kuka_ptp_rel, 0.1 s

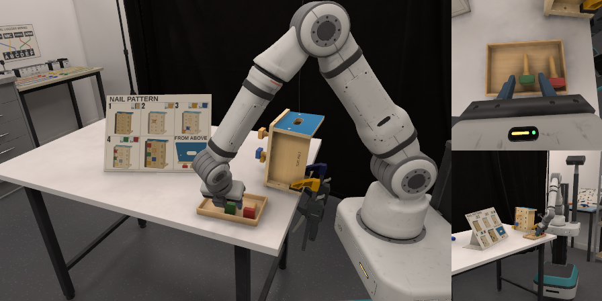R joints 0 30 118 -40 53 141, 479 -111 41, -20 -51 -84, -94 35 1, 49. Torso joints 385. Base. Camera 493 645 570, -1 -91 -43, -100 3 -4

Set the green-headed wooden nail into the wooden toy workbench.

PTP_REL {A1 0.00, A2 0.01, A3 -0.04, A4 0.02, A5 0.07, A6 -0.05}
